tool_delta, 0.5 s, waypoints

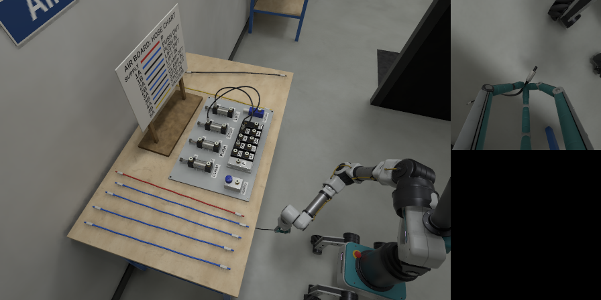R 325 1579 472, -1 100 1, -6 1 -100, 1, tips 0 -10 200, 3 4 200, -5 3 201. Base. Camera 1841, 0 83 56, 100 1 0

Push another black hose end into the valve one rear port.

R500500447500499500516t500518493i482487490m520487489 B500500500
